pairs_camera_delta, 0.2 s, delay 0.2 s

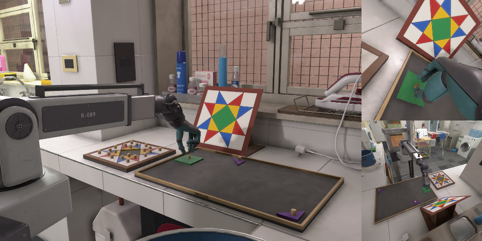R 27 116 1287, 2 98 22, 77 -16 62, 22, tips 15 29 122, 23 66 123, 6 66 123, -8 31 78, -18 32 70. Base. Camera 1307, -3 -98 -21

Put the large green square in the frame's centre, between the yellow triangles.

position x=+4 y=+3 z=-2 rotation rx=-0.1 ry=+0.4 rz=-0.2 grip=-1 thumb thumb_x=+0 thumb_y=+0 thumb_z=+0 index index_x=+0 index_y=+1 index_z=+0 middle middle_x=+0 middle_y=+0 middle_z=+0 ring ring_x=+0 ring_y=+0 ring_z=+0 little little_x=+0 little_y=+0 little_z=+1
